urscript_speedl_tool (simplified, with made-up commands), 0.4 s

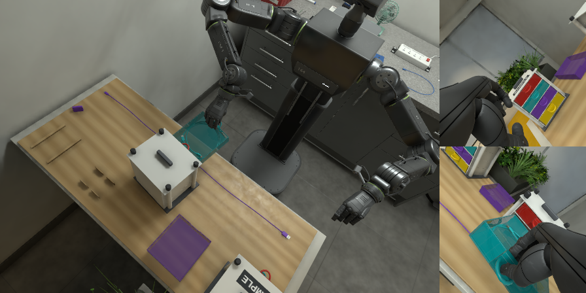R 99 827 584, -3 100 -6, -52 -7 -85, 4, tips 15 30 104, 17 48 106, 4 46 104, -10 43 101, -24 44 92. L 461 753 220, -34 86 -38, 75 49 44, 15, tips 14 -20 90, 14 -59 92, 6 -36 62, -8 -34 55, -18 -32 50. Base. Camera 1010, 12 85 51, 99 -14 0

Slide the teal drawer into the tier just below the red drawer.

right: speedl(in_tool([-0.004, 0.011, 0.001, -0.01, 0.02, -0.10]), a=5)
right: rq_move(255)
right: set_thumb([-0.003, -0.003, 0.000])
right: set_index([0.000, 0.000, 0.000])
right: set_middle([0.001, -0.004, -0.003])
right: set_ring([0.000, 0.000, 0.000])
right: set_little([0.000, 0.000, 0.000])
left: speedl(in_tool([0.000, 0.000, 0.000, 0.00, 0.00, 0.00]), a=5)
left: rq_move(205)
left: set_thumb([0.000, 0.000, 0.000])
left: set_index([0.000, 0.000, 0.000])
left: set_middle([0.000, 0.000, 0.000])
left: set_ring([0.000, 0.000, 0.000])
left: set_little([0.000, 0.000, 0.000])
set_base([0.000, 0.000, 0.000])
